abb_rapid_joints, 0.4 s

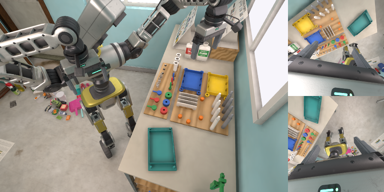R joints 156 26 -107 99 -30 98 -112, 281 -74 499, 0 0 -100, 0 -100 0, 110. L joints -13 136 30 73 132 -110 9, 384 392 514, 0 0 -100, 0 -100 0, 110. Torso joints 467. Base. Camera 737 -102 929, -54 30 -78, 52 85 -4
T_ROB_R: MoveAbsJ [156.2,25.6,-106.6,98.7,-30.2,97.8,-111.8], vmax, fine, tool0;
T_ROB_R: g_MoveTo 110.0;
T_ROB_L: MoveAbsJ [-13.3,136.4,30.1,73.3,132.4,-109.6,9.1], vmax, fine, tool0;
T_ROB_L: g_MoveTo 110.0;
Set_torso [467.0];
Set_base [0.0,0.0,0.0];

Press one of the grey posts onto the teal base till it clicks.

T_ROB_L: MoveAbsJ [-11.9,135.1,29.0,74.1,131.2,-109.5,10.2], vmax, fine, tool0;
Set_base [0.1,0.0,0.0];
